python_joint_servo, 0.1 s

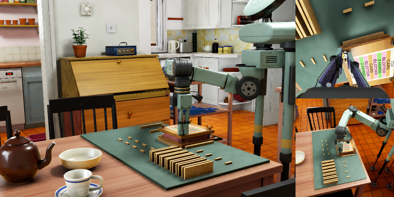R joints 25 103 -81 110 -75 94 -100, 612 240 837, 0 0 -100, 13 -99 0, 11. Torso joints 545. Base. Camera 946 1600 1199, -14 -98 -16, -99 15 -2
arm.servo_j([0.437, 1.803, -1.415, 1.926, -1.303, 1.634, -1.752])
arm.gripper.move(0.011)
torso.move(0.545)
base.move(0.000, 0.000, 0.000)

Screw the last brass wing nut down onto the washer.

arm.servo_j([0.447, 1.834, -1.432, 1.925, -1.277, 1.601, -1.270])
arm.gripper.move(0.000)
torso.move(0.543)
